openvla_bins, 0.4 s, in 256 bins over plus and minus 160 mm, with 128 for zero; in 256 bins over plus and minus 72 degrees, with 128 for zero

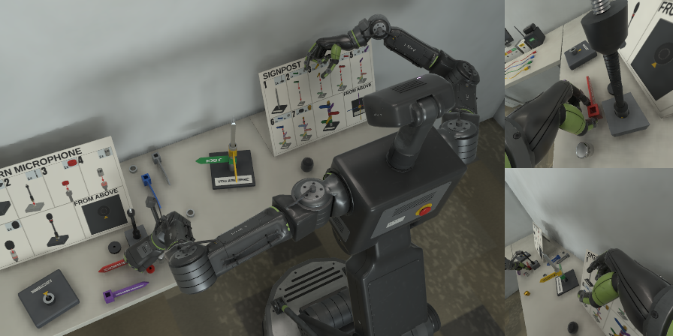R 192 -297 1744, -45 88 16, -83 -48 28, 26, tips 15 18 124, 15 76 126, 6 43 74, -10 40 66, -21 39 60. L -336 264 1687, -18 37 91, 82 -45 35, 8, tips 15 -30 124, 17 -63 125, 7 -43 67, -10 -40 60, -21 -40 54. Base. Camera 1590, 5 -56 -83

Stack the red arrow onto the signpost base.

128 128 128 128 128 128 69 128 128 128 128 128 128 128 128 128 128 128 128 128 128 128 132 103 93 128 130 131 0 128 128 128 128 128 128 128 128 127 128 127 127 128 127 127 128 128 128
